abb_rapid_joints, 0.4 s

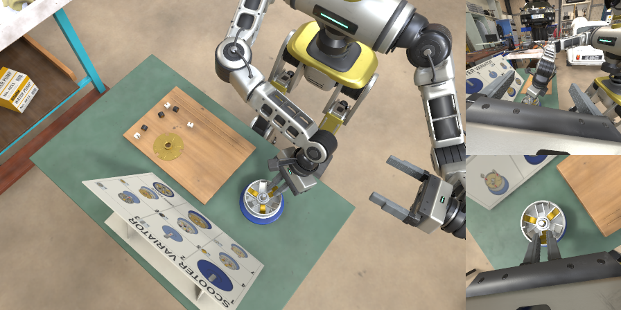R joints 84 -11 -95 70 -117 93 110, 473 95 84, 36 -19 -91, -47 -88 0, 14. L joints 29 44 13 90 -49 101 -70, 403 283 307, 1 -100 -7, -96 1 -30, 110. Torso joints 411. Base. Camera 794 141 1002, -34 -20 -92, -56 83 3
T_ROB_R: MoveAbsJ [83.8,-11.0,-94.5,70.2,-117.3,93.3,110.3], vmax, fine, tool0;
T_ROB_R: g_MoveTo 13.7;
T_ROB_L: MoveAbsJ [29.2,43.9,12.6,90.1,-48.9,101.2,-69.8], vmax, fine, tool0;
T_ROB_L: g_MoveTo 110.0;
Set_torso [410.9];
Set_base [0.0,0.0,0.0];

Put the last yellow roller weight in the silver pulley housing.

T_ROB_R: MoveAbsJ [83.6,-11.0,-94.8,70.3,-117.7,92.9,110.4], vmax, fine, tool0;
T_ROB_R: g_MoveTo 12.7;
